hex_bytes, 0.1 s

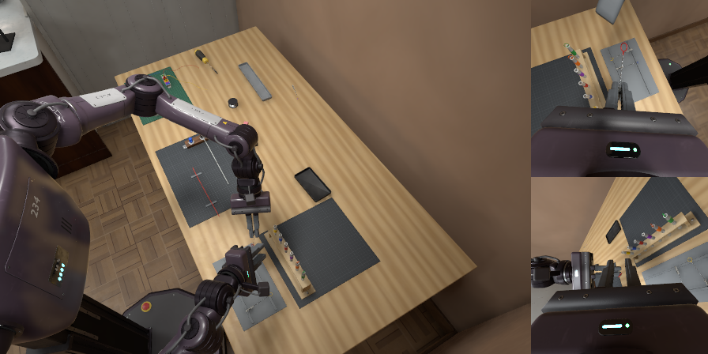R -54 863 337, 43 57 70, 11 74 -67, 20. L -76 926 421, 5 80 -59, -100 3 -4, 5. Base. Camera 1905, -4 83 55, 100 5 0

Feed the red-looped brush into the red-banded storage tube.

7E07F47F981F810828D218087FA7E381C8297AEF1F800800800
